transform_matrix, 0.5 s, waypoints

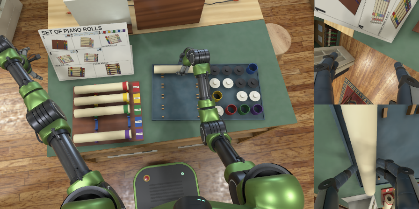R 710 -142 42, -3 31 -95, -99 12 7, 43, tips 0 -31 145, 12 30 147, -12 29 147. L 746 586 195, 49 8 -87, -83 -26 -49, 126, tips 0 75 145, 12 -74 147, -12 -74 147. Base. Camera 159 47 1194, 30 -3 -95, -12 -99 0
right matrix: -0.136 -0.990 -0.027 0.710 -0.942 0.121 0.313 -0.142 -0.306 0.068 -0.950 0.042; gripper: 0.043; thumb: 0.000 -0.031 0.145; index: 0.012 0.030 0.147; middle: -0.012 0.029 0.147
left matrix: 0.269 -0.832 0.486 0.746 -0.961 -0.263 0.083 0.586 0.059 -0.489 -0.870 0.195; gripper: 0.126; thumb: 0.000 0.075 0.145; index: 0.012 -0.074 0.147; middle: -0.012 -0.074 0.147
base: 0.000 0.000 0.000

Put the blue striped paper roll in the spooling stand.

right matrix: -0.136 -0.990 -0.024 0.710 -0.942 0.122 0.312 -0.142 -0.306 0.065 -0.950 0.037; gripper: 0.022; thumb: 0.000 -0.013 0.140; index: 0.012 0.016 0.143; middle: -0.012 0.015 0.143
left matrix: 0.269 -0.832 0.486 0.745 -0.961 -0.263 0.081 0.586 0.060 -0.489 -0.870 0.196
